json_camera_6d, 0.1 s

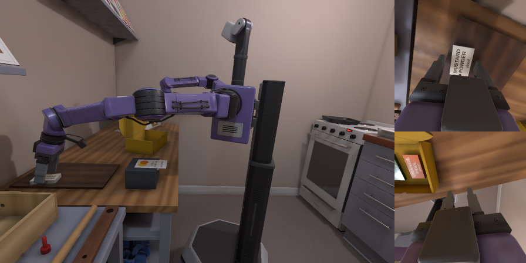R -218 -114 1298, -7 97 23, -1 -23 97, 34. L -535 150 666, -32 94 16, -24 -24 94, 72. Base. Camera 377, 7 -97 -23
{"right": {"position": [-0.218, -0.114, 1.298], "rotation": [-0.997, -0.067, -0.030, -0.014, -0.231, 0.973], "gripper": 0.034}, "left": {"position": [-0.535, 0.150, 0.666], "rotation": [-0.917, -0.258, -0.304, -0.243, -0.243, 0.939], "gripper": 0.072}, "base": [0.000, 0.000, 0.000]}

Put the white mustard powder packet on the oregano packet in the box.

{"right": {"position": [-0.218, -0.114, 1.298], "rotation": [-0.997, -0.067, -0.030, -0.014, -0.230, 0.973], "gripper": 0.034}, "left": {"position": [-0.536, 0.160, 0.669], "rotation": [-0.916, -0.260, -0.305, -0.243, -0.245, 0.939], "gripper": 0.072}, "base": [0.000, 0.000, 0.000]}
